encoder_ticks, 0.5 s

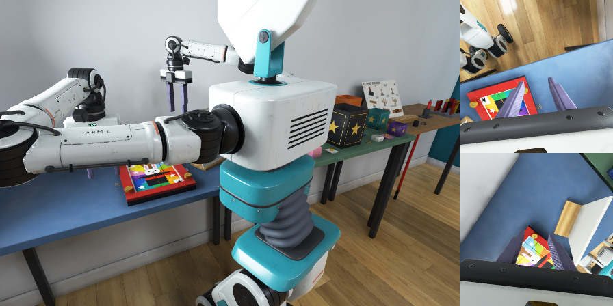R joints 112 1 -102 45 -66 98 116, 567 -35 1041, 0 0 -100, -96 -29 0, 57. L joints 103 77 -88 119 -80 101 -160, 366 353 961, 0 0 -100, 39 92 0, 57. Torso joints 313. Base. Camera -342 532 1323, 65 -63 -42, -69 -72 3
3327,2054,884,2557,1296,3159,3372,57,3218,2922,1046,3397,1136,3200,224,57,313,0,0,2048

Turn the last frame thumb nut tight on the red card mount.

done
